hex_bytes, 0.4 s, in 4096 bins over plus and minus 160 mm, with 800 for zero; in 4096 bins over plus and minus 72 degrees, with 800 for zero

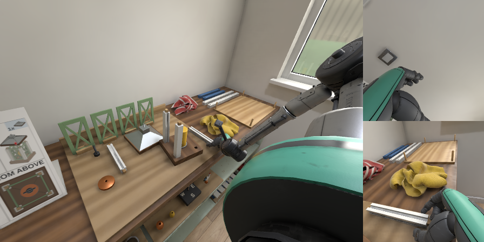R 182 471 529, -47 72 51, 73 0 68, 19, tips 15 23 124, 15 71 125, 6 43 74, -10 40 66, -22 39 59. L -503 -2 9, 55 -2 83, 83 8 -55, 96, tips 15 12 123, 21 -106 124, 4 -106 125, -13 -107 122, -28 -104 102. Base. Head -44 30. Camera 498, 4 56 83, 100 -7 0

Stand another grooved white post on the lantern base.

800800800800800800EA080187180180379E802800800800800800800800800800800800800800800800000800800800800800800800800800800800800800800800800800800800800
